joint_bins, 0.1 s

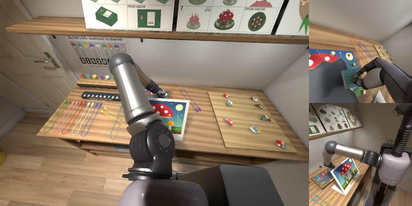R joints 128 52 -60 92 -27 -23 112, 57 -620 64, 0 0 -100, -92 -40 0, 1, tips 13 30 105, 13 49 106, 6 38 54, -8 36 48. Torso joints 837. Base. Head -85 52. Camera 58 -79 682, 5 -61 -79, -100 -9 0

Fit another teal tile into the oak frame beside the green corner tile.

128 129 128 127 128 128 128 0 128 128 128 128 128 128 128 128 128 128 128 128 128 146 127 128 128 128
